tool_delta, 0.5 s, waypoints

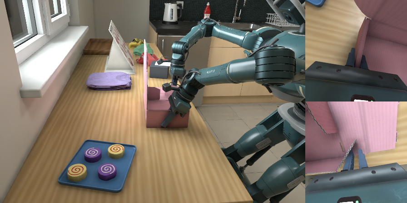R 117 456 1073, -9 99 -14, -7 13 99, 14. L 62 466 782, -50 87 -3, -9 -1 100, 9. Base. Camera 488, 2 43 90, 100 -4 0

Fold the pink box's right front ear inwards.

R519423512500501500500 L497501506500503500491 B500500500
